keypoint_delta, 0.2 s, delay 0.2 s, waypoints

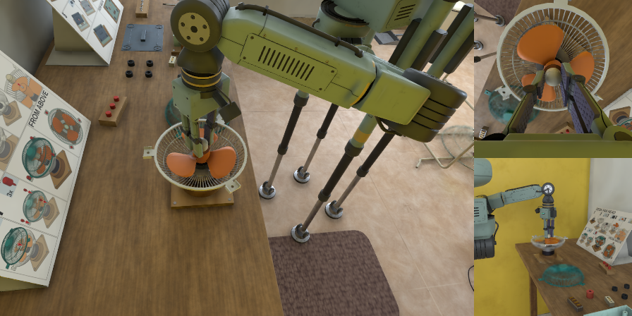R -29 428 391, 0 100 0, -73 0 -69, 25. Base. Camera 575, 8 77 63, 99 -10 0

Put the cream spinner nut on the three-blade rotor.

R499502500506500465494500535 B499500500
